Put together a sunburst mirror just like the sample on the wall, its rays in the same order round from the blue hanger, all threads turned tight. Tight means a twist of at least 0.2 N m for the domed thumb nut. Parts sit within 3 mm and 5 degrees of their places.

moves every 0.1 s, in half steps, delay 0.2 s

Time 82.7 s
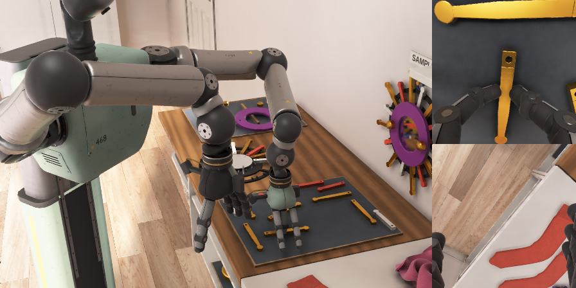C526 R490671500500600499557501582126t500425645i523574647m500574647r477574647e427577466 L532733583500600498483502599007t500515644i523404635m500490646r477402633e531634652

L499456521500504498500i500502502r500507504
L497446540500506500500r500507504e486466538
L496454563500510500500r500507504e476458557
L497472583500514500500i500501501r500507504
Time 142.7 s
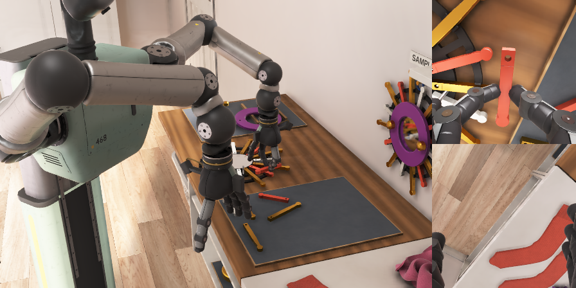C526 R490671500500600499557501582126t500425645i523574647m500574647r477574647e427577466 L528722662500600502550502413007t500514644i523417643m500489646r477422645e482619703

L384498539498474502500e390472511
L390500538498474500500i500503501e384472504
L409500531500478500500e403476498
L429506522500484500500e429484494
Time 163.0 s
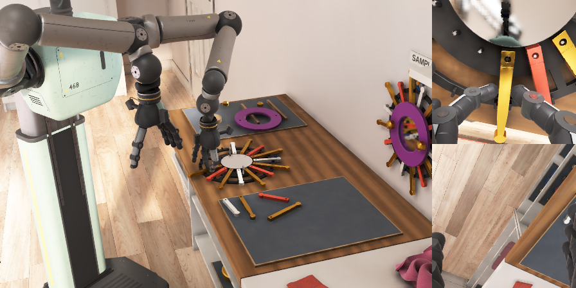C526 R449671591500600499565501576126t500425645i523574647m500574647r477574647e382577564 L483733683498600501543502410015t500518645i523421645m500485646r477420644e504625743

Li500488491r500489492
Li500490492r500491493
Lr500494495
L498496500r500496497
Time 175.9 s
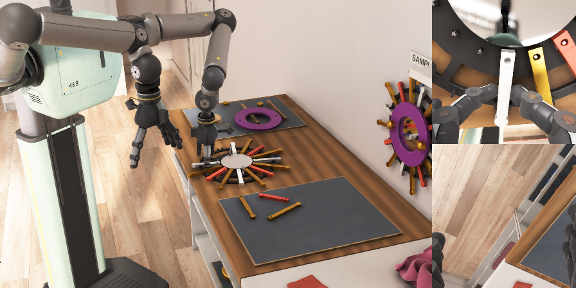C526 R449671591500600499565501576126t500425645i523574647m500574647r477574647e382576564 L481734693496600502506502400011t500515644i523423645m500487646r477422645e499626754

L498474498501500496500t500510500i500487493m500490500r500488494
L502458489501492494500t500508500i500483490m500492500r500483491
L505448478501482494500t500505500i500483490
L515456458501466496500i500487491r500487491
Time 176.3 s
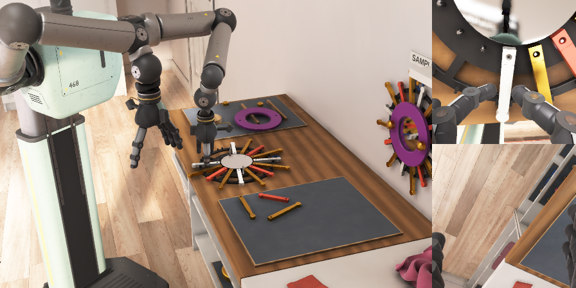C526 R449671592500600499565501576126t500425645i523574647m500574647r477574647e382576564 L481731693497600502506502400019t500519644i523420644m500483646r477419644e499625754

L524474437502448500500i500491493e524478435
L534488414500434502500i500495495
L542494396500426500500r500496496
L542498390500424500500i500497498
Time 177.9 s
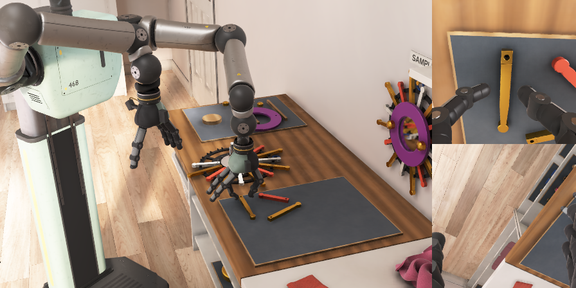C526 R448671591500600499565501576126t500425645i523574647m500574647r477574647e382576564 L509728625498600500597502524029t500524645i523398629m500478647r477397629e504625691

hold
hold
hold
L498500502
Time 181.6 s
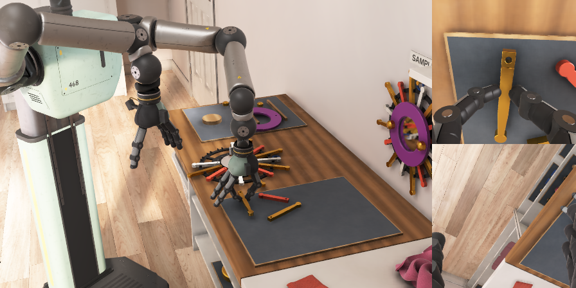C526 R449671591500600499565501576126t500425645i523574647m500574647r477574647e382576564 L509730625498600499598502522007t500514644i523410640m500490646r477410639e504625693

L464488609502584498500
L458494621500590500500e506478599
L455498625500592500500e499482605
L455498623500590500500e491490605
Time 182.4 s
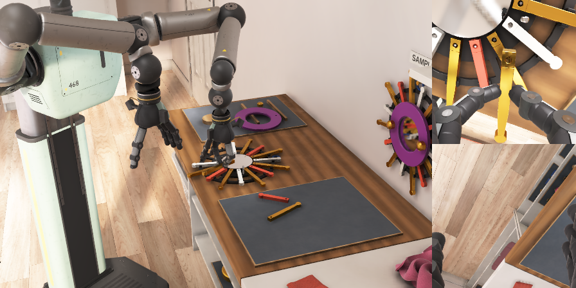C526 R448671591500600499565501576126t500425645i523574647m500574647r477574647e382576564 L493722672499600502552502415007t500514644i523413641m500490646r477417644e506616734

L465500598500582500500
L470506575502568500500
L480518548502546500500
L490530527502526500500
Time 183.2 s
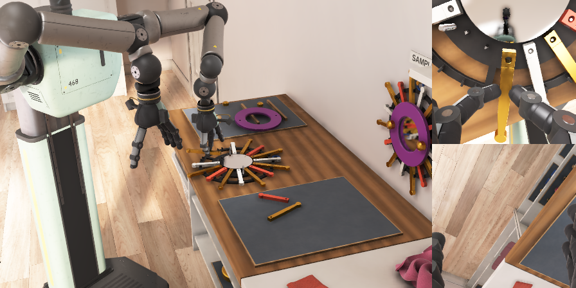C526 R449671591500600499565501576126t500425645i523574647m500574647r477574647e383576564 L483727703501600502466502406007t500514644i523413641m500490646r477417644e493623766

hold
hold
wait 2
L496498499
hold
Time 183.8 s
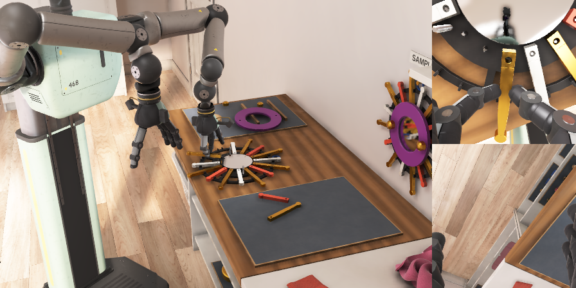C526 R449671591500600499565501576126t500425645i523574647m500574647r477574647e382576564 L483729703501600503467503406007t500514644i523413641m500490646r477417644e493624766

hold
hold
L498500500501500504500
L498504500502500508500
L498506500
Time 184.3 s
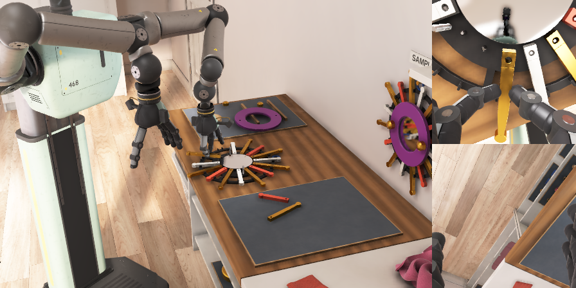C526 R449671591500600499565501576126t500425645i523574647m500574647r477574647e382576564 L482729703501600503467503406007t500514644i523413641m500490646r477417644e493624766

L498508500
L498508500
L496508501
L496508499
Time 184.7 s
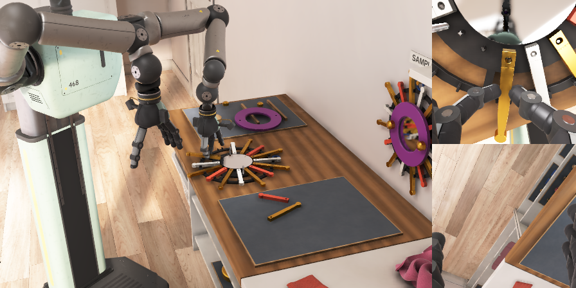C526 R449671591500600499565501576126t500425645i523574647m500574647r477574647e382576564 L482731703497600503467502406007t500514644i523413641m500490646r477417644e493624765

L498506498
L500504500
hold
L498500498
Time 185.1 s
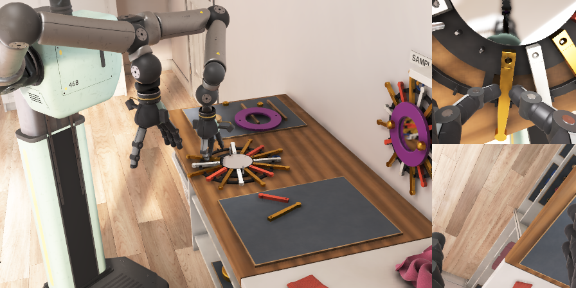C526 R449671592500600499565501576126t500425645i523574647m500574647r477574647e382576564 L482733703497600503466502406007t500514644i523413641m500490646r477417644e494625764

hold
hold
hold
Lt500492497m500512495r500497498
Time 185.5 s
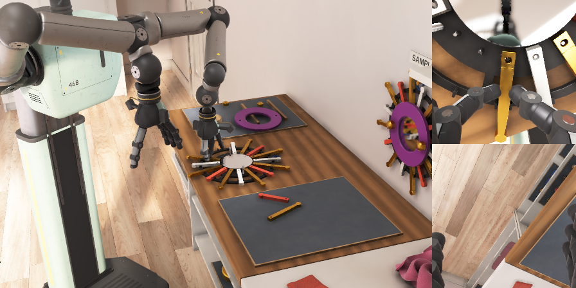C526 R449671592500600499565501576126t500425645i523574647m500574647r477574647e382576564 L482733703497600503466502406007t500514644i523413641m500490646r477417644e494625764

L498500500t500499500i500499500m500501500r500499500
Lt500501500m500499500
Lt500501500
Lt500501499m500500499
Lt500501500m500499500
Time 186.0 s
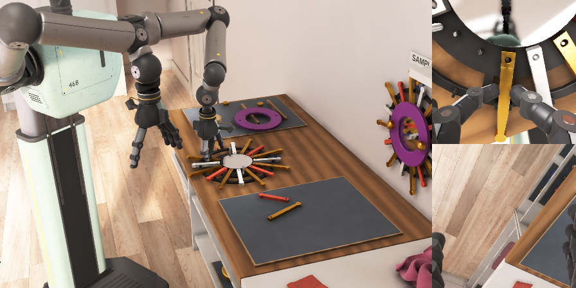C526 R449671591500600499565501576126t500425645i523574647m500574647r477574647e382576564 L482733703497600503466502406010t500515645i523413641m500488647r477417644e494625764

Lt500505500i500496498m500493500r500495497
Lt500510500i500491494m500489500r500489493
Li500489492m500491500r500491494
Lt500505500m500492500r500489492
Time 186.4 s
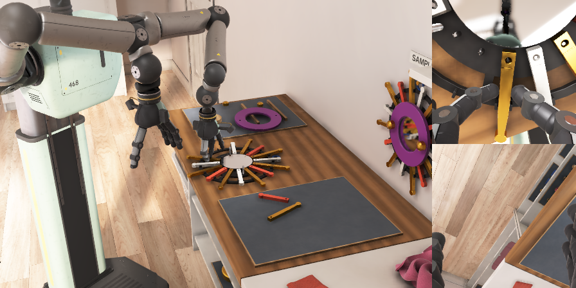C526 R449671591500600499565501576126t500425645i523574647m500574647r477574647e382576564 L482733703497600503466502406013t500517644i523412640m500486646r477416643e494625764

Lt500501500i500494495r500493495
Li500495496m500497501r500495496
Lm500500501r500495496
L498496498r500494495
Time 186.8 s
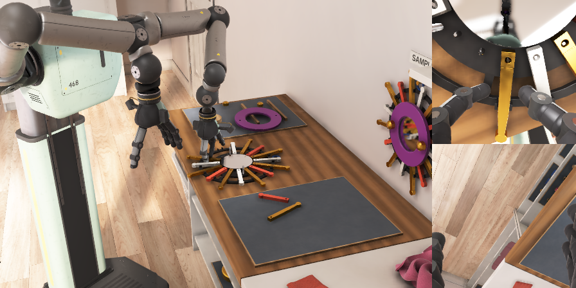C526 R449671591500600499565501576126t500425645i523574647m500574647r477574647e382576564 L482733703497600503466502406030t500525645i523401633m500477646r477404635e494625764

hold
L498496500i500499499m500501500
L498490500
L498480500499500496500
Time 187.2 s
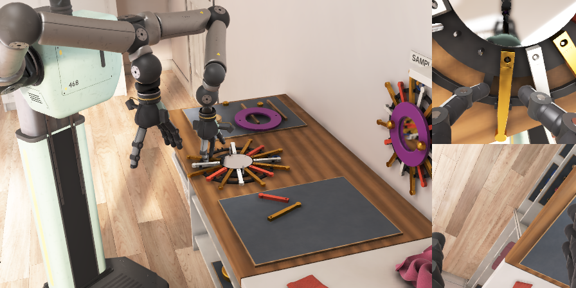C526 R449671591500600499565501576126t500425645i523574647m500574647r477574647e382576564 L482733703497600503466502406030t500525645i523398630m500477647r477399631e494625764

L501466496
L506452488499500494500
L516452472
L529468454500502498500
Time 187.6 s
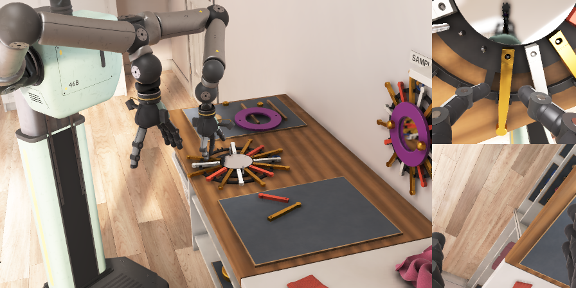C526 R449671592500600499565501576126t500425645i523574647m500574647r477574647e382576564 L483729703499600503466502406030t500525645i523397629m500477647r477398629e493624765

L546482432500504500500
L560492414500504500500
L566498405500504500500
L567498400500504500500
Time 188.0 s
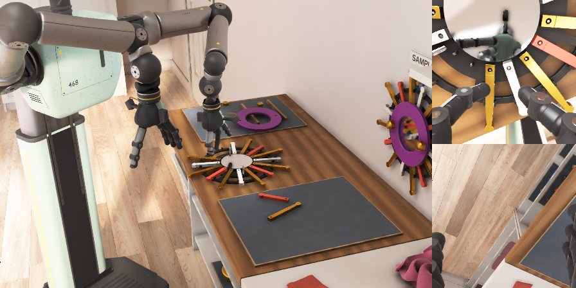C526 R448671592500600499565501576126t500425645i523574647m500574647r477574647e382576564 L489722693501600502465502406030t500525645i523397629m500477647r477398629e498621758

L570496396e531488392
L570496396500504498500e524486390
L572496395500504498500
L571498398500504498500
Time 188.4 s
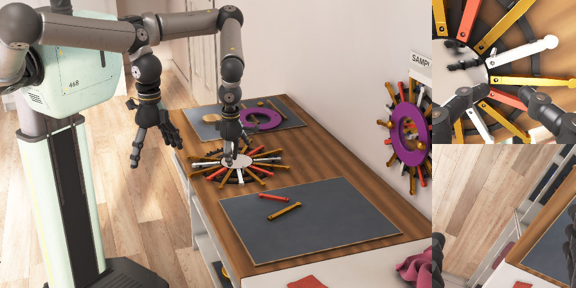C526 R449671591500600499565501576126t500425645i523574647m500574647r477574647e382576564 L505722672500600502463502407030t500525645i523397629m500477647r477398629e506619736

L568502402500504498500
L567500400
L560508412500504498500
L550520425
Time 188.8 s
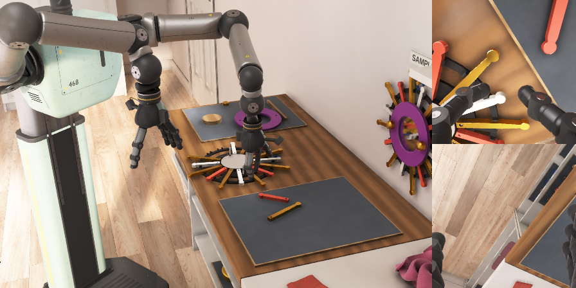C526 R449671591500600499565501576126t500425645i523574647m500574647r477574647e383576564 L521722649500600503460502408030t500525645i523397629m500477647r477398629e508619713

L537526446
L525524466498502498500
L513514485
L503506495
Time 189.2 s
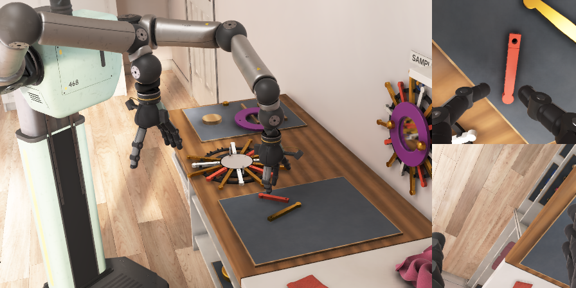C526 R448671591500600499565501576126t500425645i523574647m500574647r477574647e382575564 L532726633500600503459503409030t500525645i523397629m500477647r477398629e504623692

L498500500
hold
hold
hold
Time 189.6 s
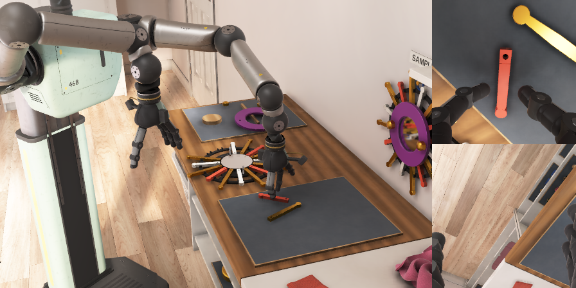C526 R448671591500600499565501576126t500425645i523574647m500574647r477574647e382575564 L534728630501600502458502409030t500525645i523397629m500477647r477398629e503625689

hold
L499498504
hold
hold
hold
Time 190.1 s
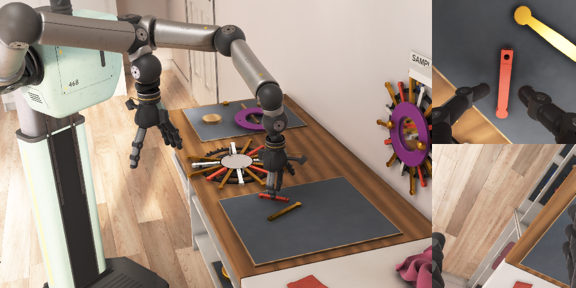C526 R448671591500600499565501576126t500425645i523574647m500574647r477574647e382575564 L534729631501600502458502409030t500525645i523397629m500477647r477398629e503625690

Re499510504 L492502502t500497501m500503500
L490508502t500498500i500501500m500504499
L492512502502498500500t500493498i500504503m500513496r500502502
L496512499t500498500i500499500m500501500r500500499
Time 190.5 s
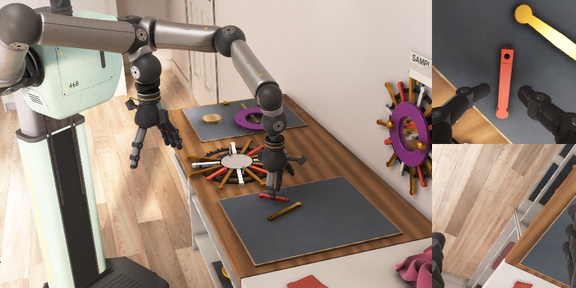C526 R448671591500600499565501576126t500425645i523574647m500574647r477574647e382576564 L534730631501600502458502409027t500524645i523397629m500478647r477398629e504625690

L496518501500500500500t500495499i500500501m500506499r500501500
L498512500t500501501i500498498m500495502r500498498
L498504502
Li500499499r500496496
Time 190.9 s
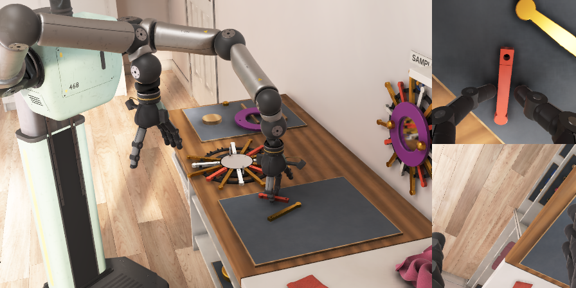C526 R448671591500600499565501576126t500425645i523574647m500574647r477574647e382576564 L533733631501600502458502409017t500520644i523398630m500485645r477401632e503628689

Lr500496496
hold
Lt500499501m500502500r500497497
L496500501t500496500m500505500
hold
Lt500495500m500505500
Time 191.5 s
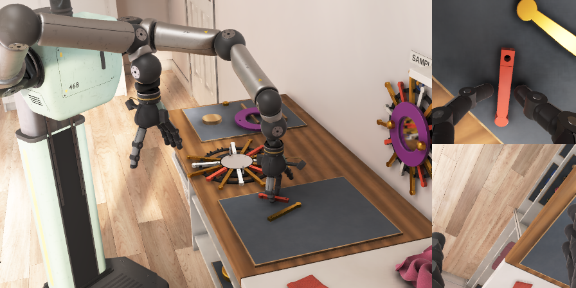C526 R448671591500600499565501576126t500425645i523574647m500574647r477574647e382576564 L533733631501600502458502409021t500520645i523397629m500481647r477400632e503628689

Lt500495500m500505500
Lm500505500
Lt500495500m500505500
Lt500497499i500501501m500505498r500497497
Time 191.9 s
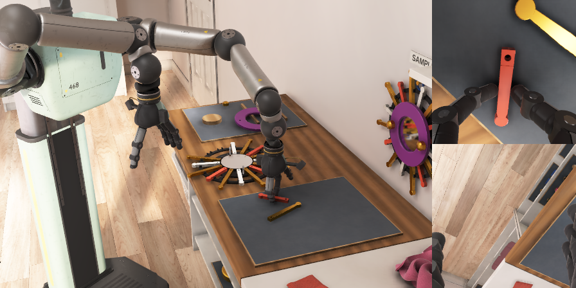C526 R448671591500600499565501576126t500425645i523574647m500574647r477574647e382576564 L533733631501600502458502409012t500516645i523397629m500486647r477401632e503628689

L498502502t500493497i500505504m500512494r500499499
Lt500488494i500506505m500519490r500503502
Li500506505r500505504
Lt500487495i500506505m500518492r500505504
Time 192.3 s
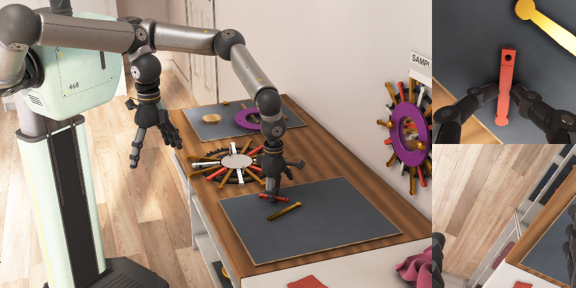C526 R448671591500600499565501576126t500425645i523574647m500574647r477574647e382576564 L533733631501600502458502409009t500515645i523398630m500488647r477402633e503628689

L498498502i500506505r500503502
L499490504i500507505r500502502
L495476507500502500500i500507504
L488456519500504500500i500507504m500519491r500502501
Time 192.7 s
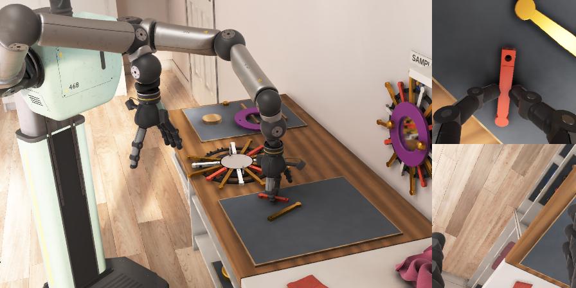C526 R448671591500600499565501576126t500425645i523574647m500574647r477574647e382576564 L533733631501600502458502409007t500514644i523406636m500489646r477409638e503628689

L477444536500504500500i500507504
L464454559500506500500i500507504
L454472578500508500500i500507504
L446488595500510500500
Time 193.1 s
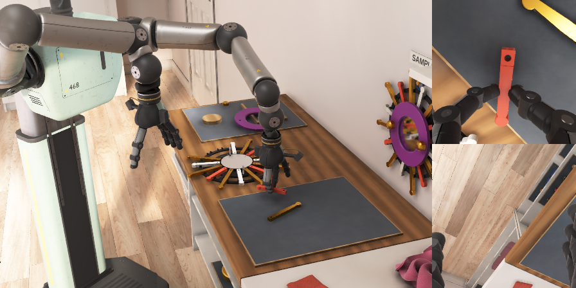C526 R449671591500600499565501576126t500425645i523574647m500574647r477574647e382576564 L531725635501600502456502410007t500514645i523414641m500489646r477414642e505623697

L438496607500512500500
L437498609500512502500
L435498611502510502500
L437498609502510500500e481500605
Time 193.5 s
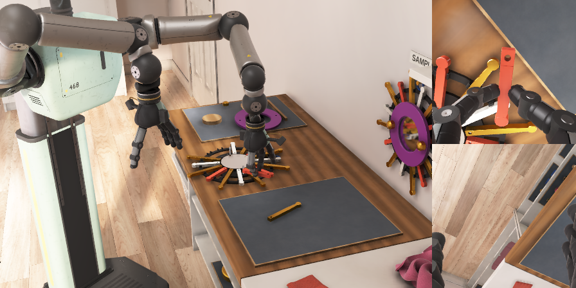C526 R448671591500600499565501576126t500425645i523574647m500574647r477574647e382576564 L522722652502600501451502413007t500514645i523420644m500489646r477416643e508620720

L435500609500510500500e472500603
L435500611500512502500
L437498609500512502500
L437500609502510502500
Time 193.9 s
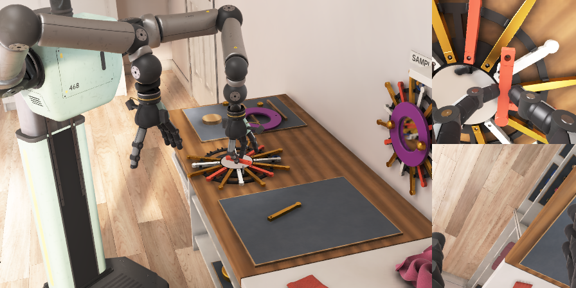C526 R449671591500600499565501576126t500425645i523574647m500574647r477574647e382577564 L508722676502600502444502417007t500514645i523421645m500489646r477416643e503620744

L441498600502510500500
L449500583500510500500
L461506562500508500500
L475520543
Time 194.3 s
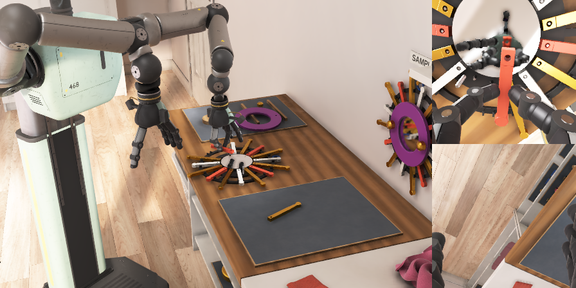C526 R449671592500600499565501576126t500425645i523574647m500574647r477574647e382577564 L493722702502600502436502423007t500514644i523421645m500489646r477416643e491624768

L487530524502502502500
L494530510
L497522503
L496510501
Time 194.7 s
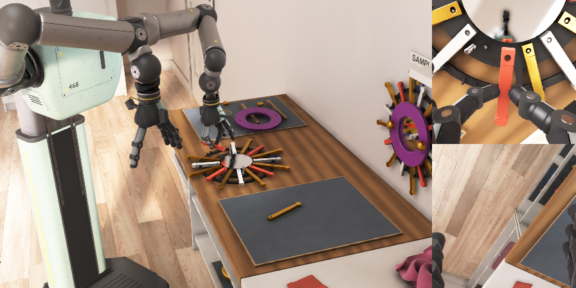C526 R448671592500600499565501576126t500425645i523574647m500574647r477574647e382577564 L488726712501600502433502425007t500514644i523421645m500489646r477416643e483626778

hold
hold
hold
hold
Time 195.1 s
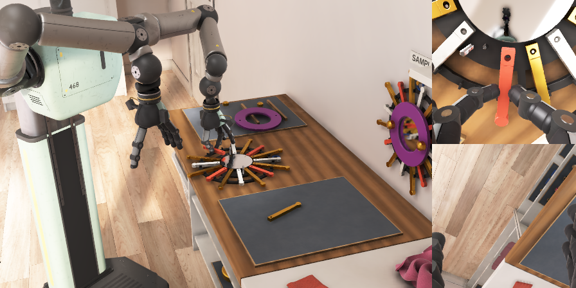C526 R449671592500600499565501576126t500425645i523574647m500574647r477574647e382577564 L487729713501600502433502426007t500514644i523421645m500489646r477416643e484627777

hold
L498498498
L497498497
hold
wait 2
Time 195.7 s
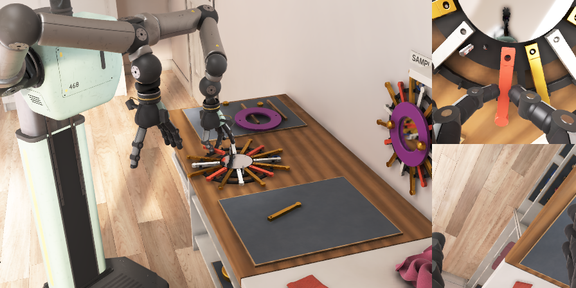C526 R449671592500600499565501576126t500425645i523574647m500574647r477574647e382577564 L487729712501600502433502425007t500514645i523421645m500489646r477416643e484627777

Li500492496r500497498
hold
Li500492496
Li500492495
Lr500497498
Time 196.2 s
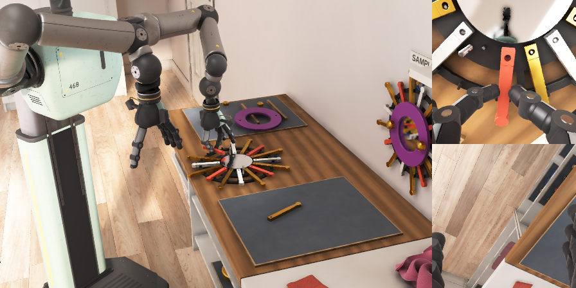C526 R449671592500600499565501576126t500425645i523574647m500574647r477574647e382577564 L487729712501600502433502426007t500514644i523415642m500489646r477416643e484627777

hold
Li500496497
Li500496497
hold
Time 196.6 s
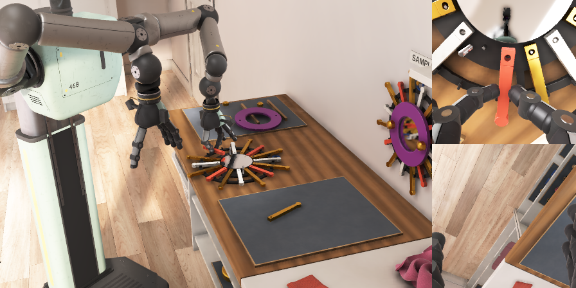C526 R449671591500600499565501576126t500425645i523574647m500574647r477574647e382577564 L487729712501600502433502426007t500514644i523407637m500489646r477417644e484627777

hold
L496502501
L497506503
L497508503
L496508501
L496508499
